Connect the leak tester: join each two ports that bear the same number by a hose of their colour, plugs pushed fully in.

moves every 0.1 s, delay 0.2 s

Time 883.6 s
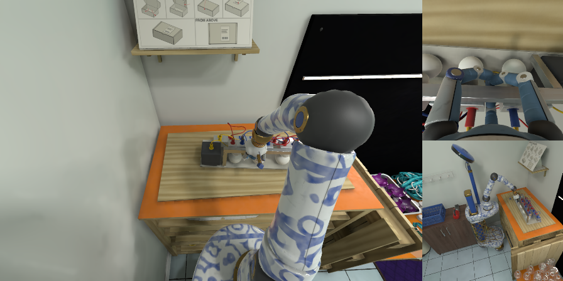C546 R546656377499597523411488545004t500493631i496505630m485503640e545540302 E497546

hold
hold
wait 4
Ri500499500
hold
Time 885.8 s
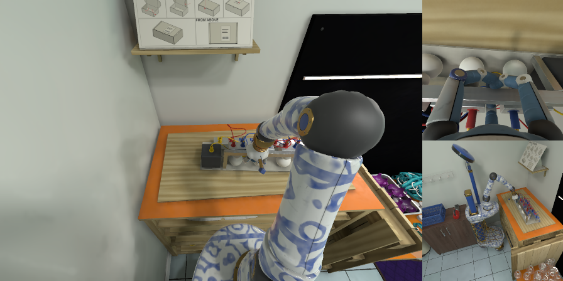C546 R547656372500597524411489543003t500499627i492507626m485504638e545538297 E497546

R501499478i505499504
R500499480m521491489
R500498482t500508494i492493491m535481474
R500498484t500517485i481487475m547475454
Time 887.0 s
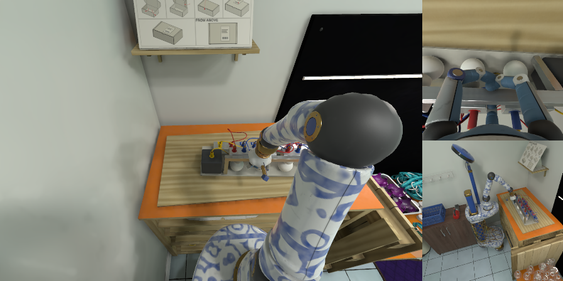C546 R548657365499597523411489543005t500496627i489501622m484506638e545536294 E497546

R499498492501499500500t500497502
R499498493t500503498i499500500m523489485
Rt500515488i487493486m535482467
Rt500522478i479489471m541478448
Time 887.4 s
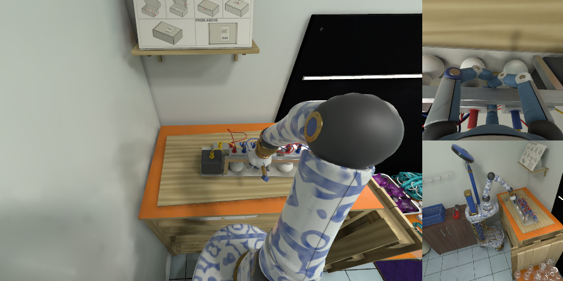C546 R548656364499597523410489543006t500491631i494504627m485507639e545536294 E497546

Rt500519481i480490473
Rt500514487i485491482m536482459
Rt500508493i490493490m531485467
R500494494t500504497i494495495m527487474
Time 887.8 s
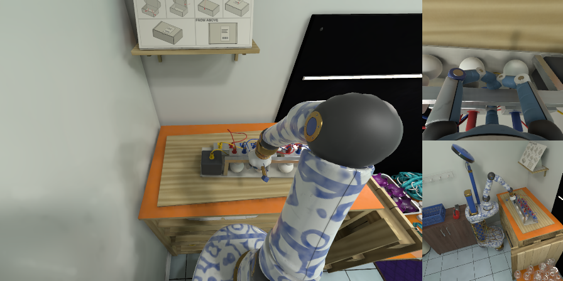C546 R547658364499597523410489543000t500499626i488504621m491502636e545536294 E497546

Rt500501499i498497499m523490480
Rt500498501i502500503m518492485
Rt500495504i506502507m513496491
Rt500495505i507504508m511497493
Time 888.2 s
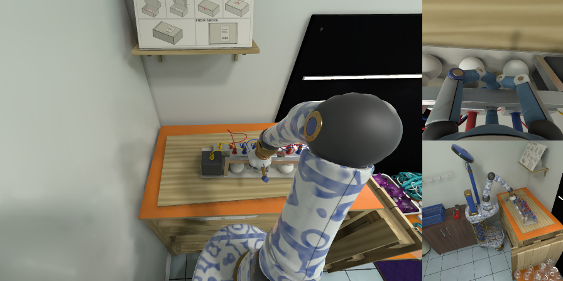C546 R547657364499597523410489542000t500497627i489503622m491502637e545536294 E497546

hold
Rt500498501
Rt500509493i495498497m522488479
R497497494t500520483i485492483m532482460
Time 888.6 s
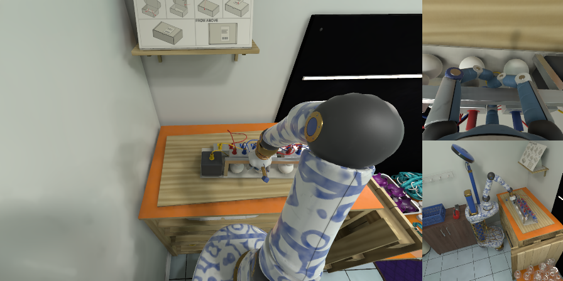C546 R548657364499597523410489543002t500491632i492503625m491505639e545536294 E497546

R490497489501501500500t500523478i480489474m536480447
R484496484t500518484i484491481m534482456
R481494480t500512489i491494488m532485464
R478493476t500508494i497497495m529488472
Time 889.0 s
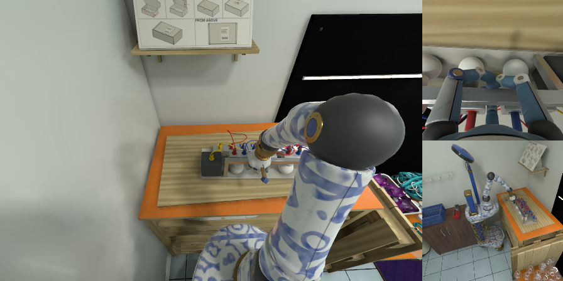C546 R545658362499597523411488544001t500498628i486502621m491502637e543536292 E497546

R477492474501500499500t500504497i501499500m525491479
R481492477t500501500i505501504m520494485
R488493484t500498502i509504507m515497490
R494493492t500496503i511506509m512499493
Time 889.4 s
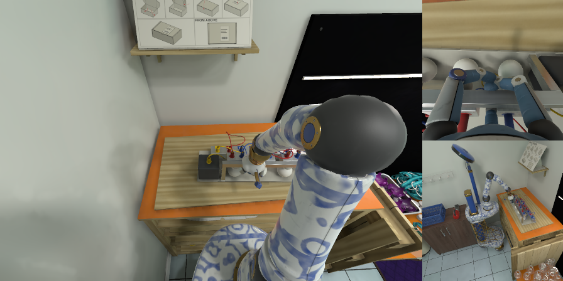C546 R539658356498598522412488545003t500497628i485501621m490500637e540534288 E497546

R500493499
R503494502
R502496502
Rt500501500
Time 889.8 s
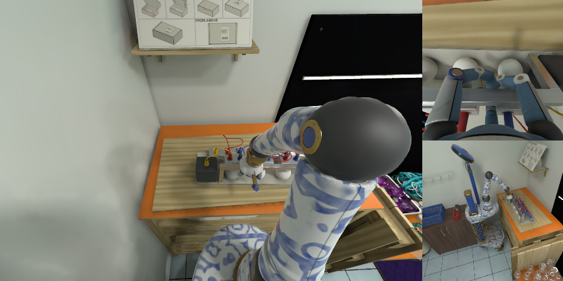C545 R538657356498597522411488545002t500493632i491503624m490503639e541534289 E497546

hold
hold
Ri503503505
hold
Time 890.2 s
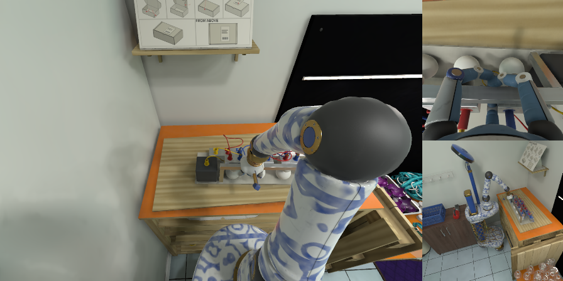C545 R539657357499597523411488544000t500493632i493503625m491504639e541534289 E497546

Rt500502499
hold
hold
hold
Rt500502499
hold
hold
Rt500503499
hold
hold
hold
hold
Rt500503498
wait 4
Rt500503498
Rt500504498
hold
hold
Ri503502505
hold
hold
R500498501i502504505m510494491
R500498502t500502498i504505506m508495492
R501498503t500495499i511509507m501499493
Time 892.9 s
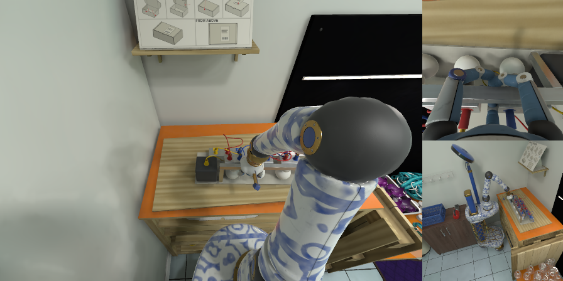C545 R539657357499597524411489544000t500495633i493504625m491505639e541534289 E497546

R501498504t500487500i519514507m494503494
R501499503t500487500i519514507m493503493
R501500502t500492500m496502496
R501500501i507501501
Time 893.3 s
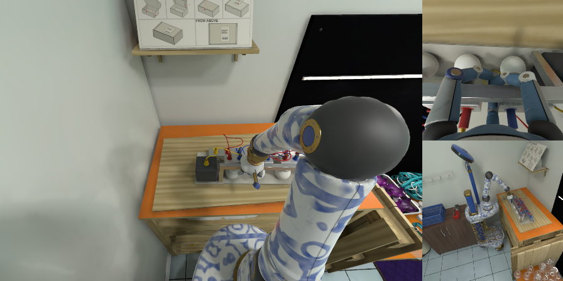C545 R539656358499597524411488544012t500486632i505513630m487507635e541534289 E497546

Ri503498500m499501500
Rt500504500i501495500m503499500
Rt500505500i499495500m504498500
Rt500505500i499495500m504498500
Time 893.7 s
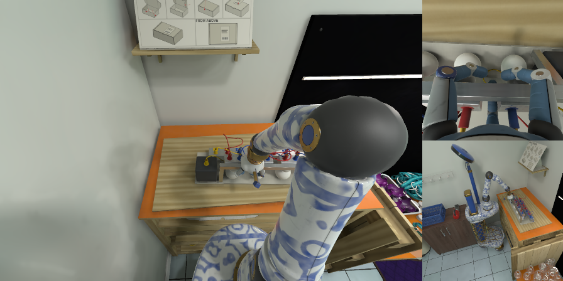C545 R539656359499597524411489544023t500482632i514516632m484509632e541534290 E497546

Rt500504500i498496500m504497500
Rt500504500i498497500m504497500
Rt500504500i497497500m504497500
Rt500504500i497497500m505498500
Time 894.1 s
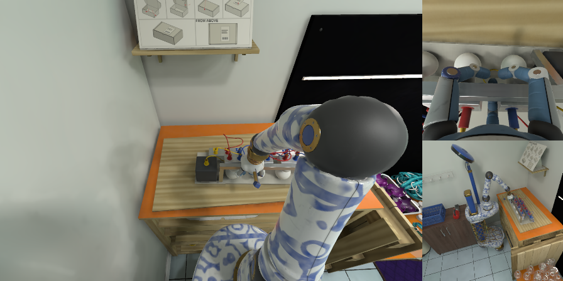C545 R539656359499597524411489544012t500488632i513510632m489506633e541534290 E497546

Rt500504501i497497501m505498500
Rt500504501i497497501m505497500
Rt500504500i496497500
Ri496497500
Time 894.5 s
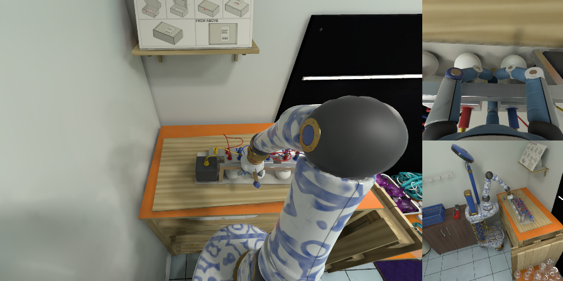C545 R539656358499597524411489544002t500493633i510507633m493504634e541534290 E497546

Ri495497500
Rt500503498i498498498m504497497
Rt500505497i497498497m506496496
hold
Rt500504497m505497495
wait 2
R500499500t500503497m505497496
R501497500
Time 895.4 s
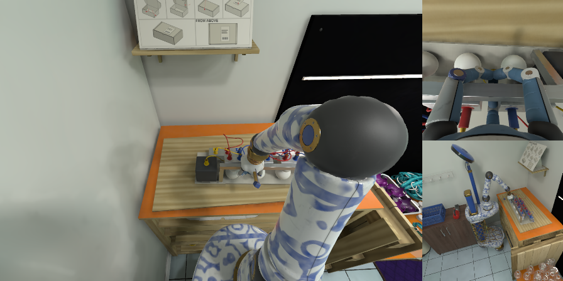C545 R539656358499597524411489544000t500494634i507505633m494505634e541534290 E497546

R501494500
R501493500t500503498
R502491500m505497496
R502489499
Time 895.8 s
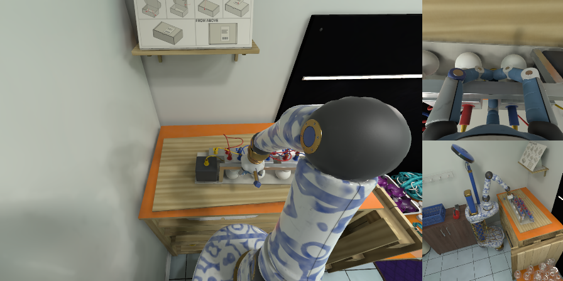C545 R540655358499597523411489544000t500494633i507505633m494505635e541534288 E497546

R502489499t500507495i491494493m512492489
R503489500t500517485i479487479m525484471
R504488501t500523476i473484466m531480456
R505488502t500519481i476486474m526483465
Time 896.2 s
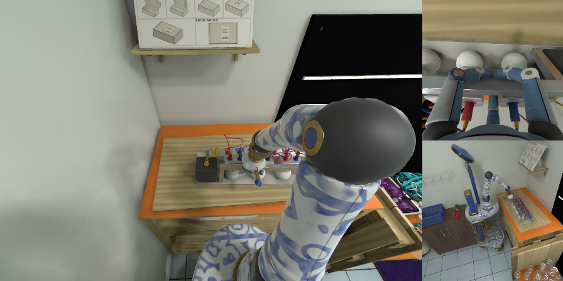C546 R540654358499597522411489544000t500495633i506504633m494506637e541534287 E497546

R505488503t500516485i479488479m522484472
R506487503502499500500t500517485m522484473
R507487504
R507487504t500516486i480489480m521484474
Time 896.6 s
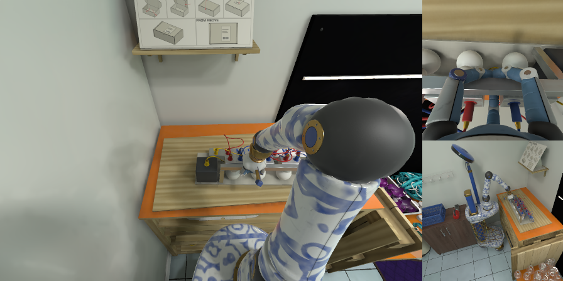C546 R541654358499597523411489544000t500496633i507503633m496506636e542534288 E497546

R508488505t500513489i483491484m518486479
R508488506t500512490i484491486m517486481
R508488506m517486480
R509488507m516487481
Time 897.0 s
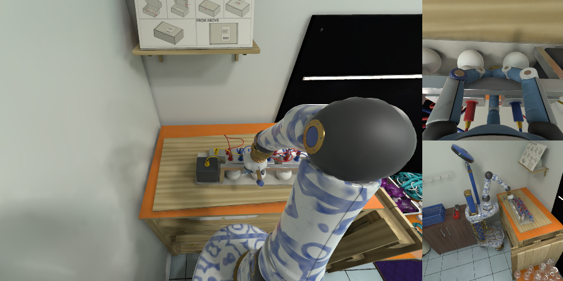C545 R542654359499597523411488544000t500496633i507503633m496506636e542534288 E497546

R509489507501498499500t500512490i485492487m516487482
R508489507
R508489508
R509489508
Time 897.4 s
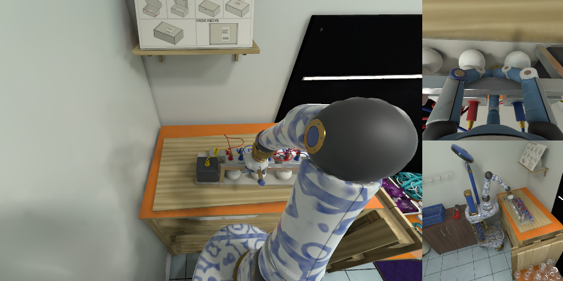C545 R543654359499597523411488544000t500495633i507503633m496506636e542534288 E497546

R509489508
R509489508
R508489508
R508489507501497500500
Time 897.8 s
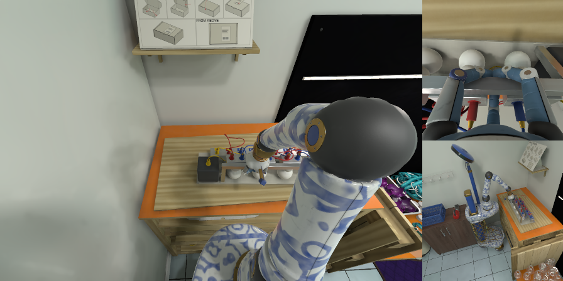C545 R544654360499597523411488544000t500495634i507503633m496506636e543534289 E497546

R508489507
R508488507
R508488507
R508488507500498499500
